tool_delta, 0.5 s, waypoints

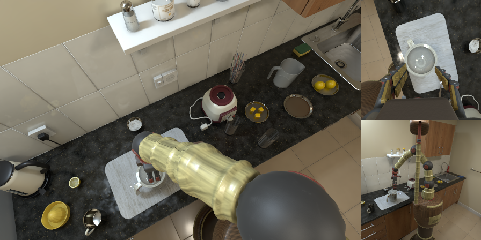R -160 823 166, -12 99 -4, -26 0 97, 83. Base. Camera 1062, -5 90 42, 100 5 0

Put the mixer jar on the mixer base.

R433499521501557499549 B500500500
